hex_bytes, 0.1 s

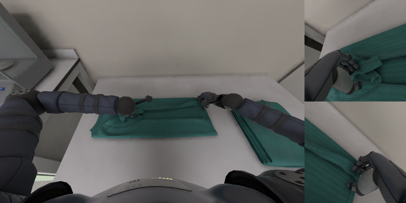R 313 522 390, -1 99 11, -11 -11 99, 33, tips 15 23 124, 21 71 125, 4 71 125, -12 71 122, -28 73 109. L -124 509 313, 3 100 -6, 42 -6 -91, 33, tips 15 -22 124, 21 -71 125, 4 -71 125, -13 -71 122, -27 -73 109. Base. Head -3 52. Camera 548, 0 78 62, 100 0 0

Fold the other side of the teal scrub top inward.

8067DA7F48C980C80FA8F80080080080080080080080080080080080080080080080B83D8067A77FC7FFA94800800800800800800800800800800800800800800800800800800800800
